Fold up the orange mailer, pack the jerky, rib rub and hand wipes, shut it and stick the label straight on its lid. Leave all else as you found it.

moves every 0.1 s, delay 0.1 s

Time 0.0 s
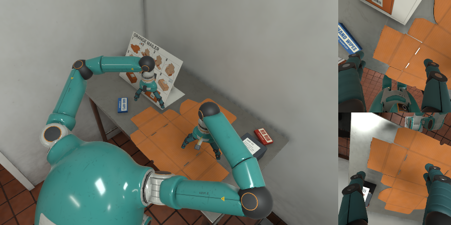C548 R539701379500600500409500542126t500425646i512574647m488574647e563654310 L482710457501600500591499459126t500575645i512426647m488426647e408663461

hold
R500498500 L500497500
R500492500e507501503 L500491500e501499501
R500484499501500500500e511498505 L500483499501500500500e501494500
R500477499e511492505 L500476500e501487498
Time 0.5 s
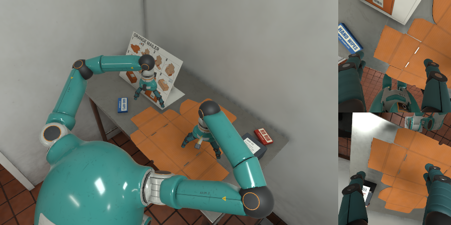C548 R539697379500600500409500542126t500425646i512574647m488574647e566654310 L482705457501600500591500459126t500575645i512426647m488426647e408662461

R499473499e509489507 L500472499e501482497
R500473500500500499500e505484505 L500472500500500500500e501481496
R500474499e498476498 L500474500501500499500e500479495
R499479499e493471493 L500478499e499480495
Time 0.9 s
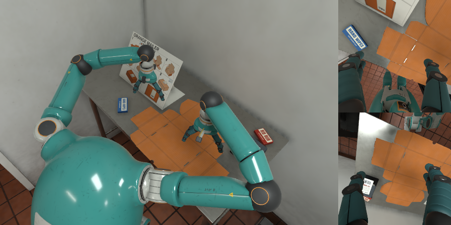C548 R539686379501600501409500542126t500425646i512574647m488574647e567646312 L482693457501600501591499459126t500575645i512426647m488426647e408653459

R499480500501500500500e491468491 L499480499e500481494
R500479500e489464490 L499479500e500479493
R500479500e487461490 L500479500e499477491
R500480500e485459491 L500481500e500478490
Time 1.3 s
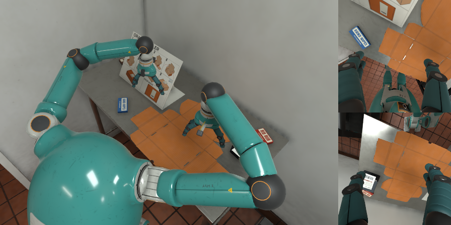C548 R539676378501600501409500542126t500425646i512574647m488574647e562630308 L482684457502600502591499459126t500575645i512426647m488426647e408644456

R500481500e484458492 L500482500e500480489
R500486501499500501500e483457494 L500488501e501482488
R501493502e486466499 L501496501499500501500e501489490
R501501503499500500500e495486502 L501504502498500501500e502500496
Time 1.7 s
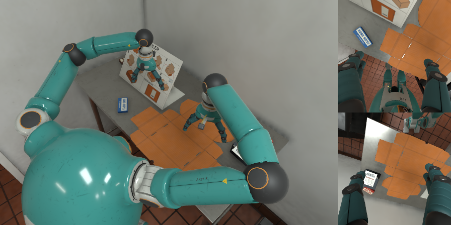C548 R539670379500600500409500542126t500425646i512574647m488574647e555612305 L482678457501600501591499459126t500575645i512426647m488426647e408636451

R501504502
R501500501500500500500 L501500501
R500497499
hold
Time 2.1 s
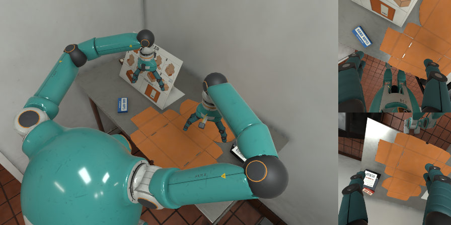C548 R539671379500600499409500542126t500425646i512574647m488574647e555612306 L483680457500600500591499459126t500575645i512426647m488426647e409638451

hold
L500499500
hold
hold
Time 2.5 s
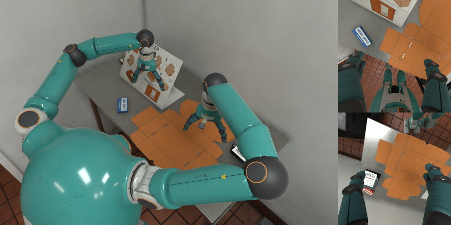C548 R539671379500600499409500542126t500425646i512574647m488574647e555613306 L482679457501600500591499459126t500575645i512426647m488426647e409637451

hold
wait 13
B499500498
B493501489
B483503474
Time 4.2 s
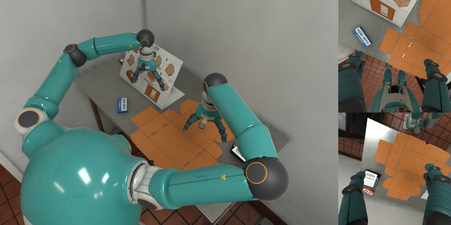C548 R539671377500600499410500543126t500425646i512574647m488574647e554613304 L484680456500600500591499457126t500575645i512426647m488426647e410637451

B472505458
B463507445
B457509436
B455510432
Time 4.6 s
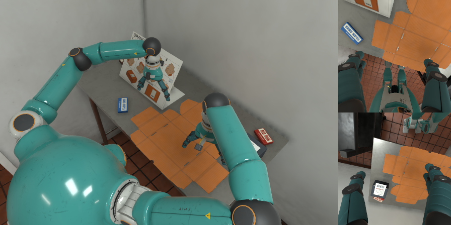C548 R534671348500600500417500556126t500425646i512574647m488574647e538613273 L492679435500600500583499444126t500575645i512426647m488426647e418637441

B456510433
B458509436
B463508444
B471506456
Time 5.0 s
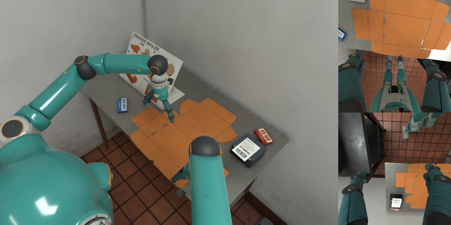C548 R521671314500600500430500571126t500425646i512574647m488574647e511613240 L497679407500600500570500429126t500575645i512426647m488426647e426637428

B482503472
B493501488
hold
hold
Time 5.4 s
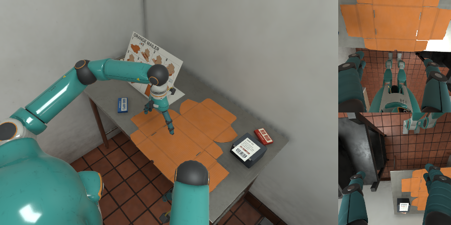C548 R517671306500600500434500575126t500425646i512574647m488574647e503613233 L497679400500600500566500425126t500575645i512426647m488426647e428637425

hold
hold
hold
hold
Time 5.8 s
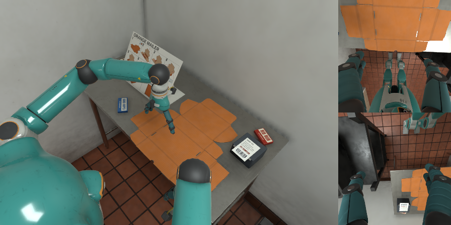C548 R517671306500600500434500575126t500425646i512574647m488574647e503613233 L497679400501600500567499425126t500575645i512426647m488426647e428637425

hold
R506504507501500499500t500507500i500493500m500493500 Lt500492500i500508500m500508500
R512508516502500497500t500512500i500488500m500488500 Lt500488500i500512500m500512500
R520514526503500496500t500511500i500489500m500489500 Lt500489500i500511500m500511500
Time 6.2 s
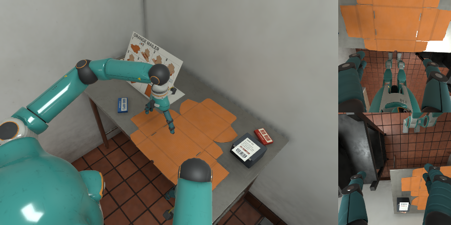C548 R520673309502600501434500575118t500431646i512567647m488567647e503610236 L497679400500600500567499425118t500568646i512433647m488433647e428637425

R526518534505499495500t500509499i500490499m500490499e506489529 Lt500491499i500511499m500511499
R529521537506499494500t500507500i500489500m500489500e514499529 Lt500493500i500511500m500511500
R529521537506500494500t500506500i500489500m500489500e517504529 Lt500494500i500511500m500511500
R530520537506500494500t500506500i500488500m500488500e518507529 Lt500494500i500512500m500512500
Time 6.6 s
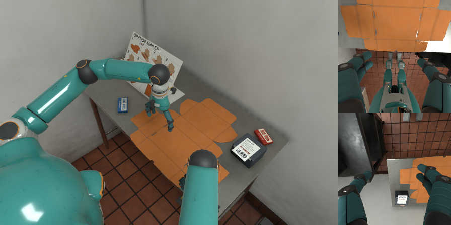C548 R532681325509599508433500574095t500442646i512554647m488554647e507608250 L497679400500600500567499425095t500558646i512447647m488447647e428638425

R530520537506500494500t500507500i500489498m500489498e519512526 Lt500493500i500512497m500512497
R530521537507500494500t500507499i500489493m500489493e519515527 Lt500493500i500512493m500512493
R530521537506500493500t500508500i500488488m500488488e519519526 Lt500492500i500513487m500513487
R530519537506500493500t500508498i500489486m500489486e518521526 Lt500491498
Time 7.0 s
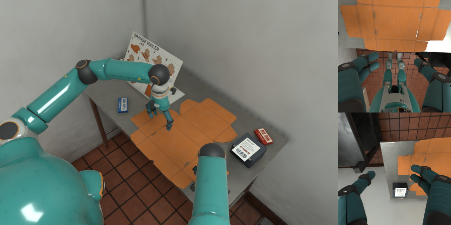C548 R545690341518597516433500574071t500450645i512539641m488539641e515613263 L497679400501600500567499425071t500550646i512463640m488463640e428637425

R528520535506500494500t500509494i500496493m500496493e516521526 Lt500491494i500503493m500503493
R523514528505500495500t500509491i500497495m500497495e511515520 Lt500491491i500502495m500502495
R516511520504500496500t500510488i500499498m500499498e509516512 Lt500490488i500501497e500501500
R513509516503500497500t500505494e512524505 Lt500496494
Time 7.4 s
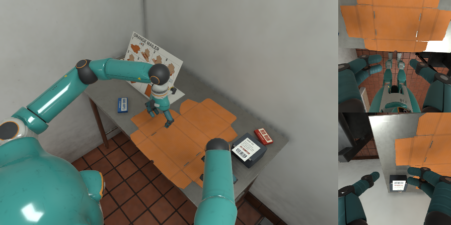C548 R555698354524595522433500574053t500462637i512532632m488532632e521622272 L497679400500600500567499425053t500538637i512468631m488468631e428638425

R513508516503500497500t500503495e515532504 Lt500497495
R512509513503500497500t500502497e514534501 Lt500498496
R508506507t500502499i500499499m500499499e509525498 Lt500498499i500501500m500501500
Rt500503502i500497499m500497499 Lt500498502i500503499m500503499
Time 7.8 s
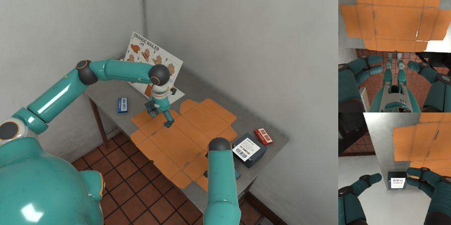C548 R560701360527593525432500574048t500466631i512531631m488531631e526634273 L498679400500600500567499425049t500534631i512468631m488468631e428638425

Rt500500499i500501500m500501500 Lt500499500i500500499m500499500
Rt500500497 Lt500499498i500499500m500499500
Rt500500497 Lt500500497
Ri500501500m500501500
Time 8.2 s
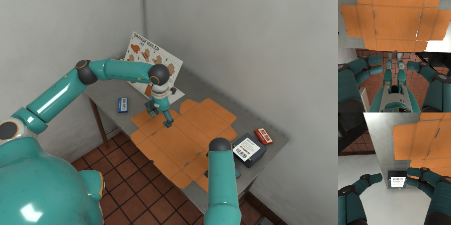C548 R560701360527593525432500574048t500467630i512532631m488532631e526635273 L497679400500600500567499425047t500533631i512468630m488469630e428637425

hold
L500500498499500500500
L501502495496500499500
L502504492494500499500
L502505488491500499500e498503503
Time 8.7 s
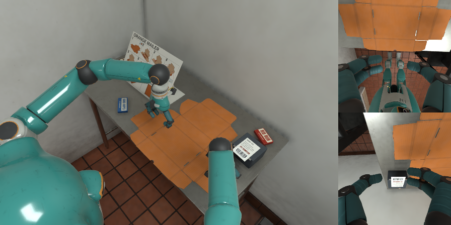C548 R559700360527593525432500574048t500467630i512532631m488532631e526635273 L498680399501600496567496425048t500533630i512468631m488468630e427639425

L503505483488500498500e497502504
L504504480485499497500e496506505
L504503476482499497500e495509506
L505500474479498496500e494510507
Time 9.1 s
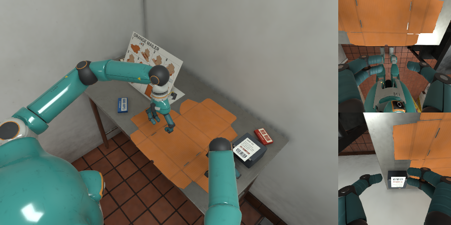C548 R560700360528593525432500574048t500467630i512532631m488532631e526635273 L499681390505597476567479428048t500533630i512468631m488468630e426641427

L506499472476496496500e494512508
L508493471474494496500e493512508
L510489472471493497500e493514508
L512482474469491497500e492515508
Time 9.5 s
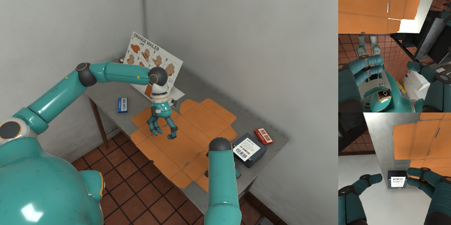C548 R559701360527593525432500574048t500467630i512532631m488532631e526635273 L503679377513582444569452446048t500533630i512468631m488468630e423646430

L514477479468488497500e490516509
L516472485467486498500e489517509
L519470494466483499500e489518509
L523467505464481501500e487518509
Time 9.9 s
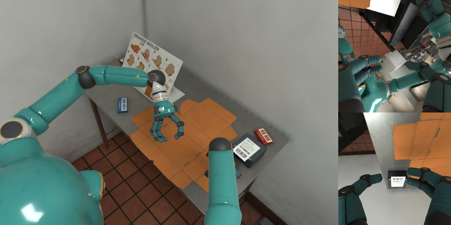C548 R559701360527593525432500574048t500467630i512532631m488532631e526635273 L510667368529546416573433488048t500533630i512468631m488468630e419653434

L525467516463478503500e487519508
L527472529464476505500e486520508
L528478541464475507500e485519508
L528488548465474510500e486519507
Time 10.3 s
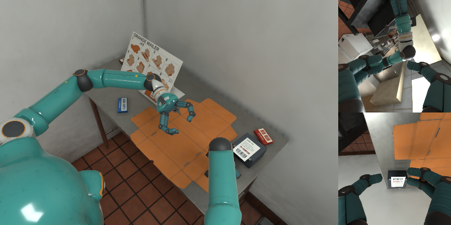C548 R559700360527593525432500574048t500467630i512532631m488532631e526635273 L522653378557502418570447548048t500533630i512468631m488468630e413660437

L528495549467474513500e489514505
L527499539472477514500e495505502
L527507528477479516500e501498500
L525514520480481518500e504493499
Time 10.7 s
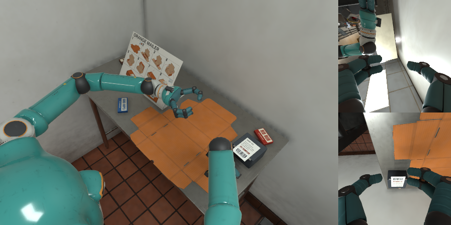C548 R559700360527593525432500574048t500467630i512532631m488532631e526635273 L534651398584484448552492585048t500533630i512468631m488468630e411663438

L521522519483482521500e504490498
L514526523489482522500e502487499
L506522533497480521500e497482501
L497519540505480521500e493479502
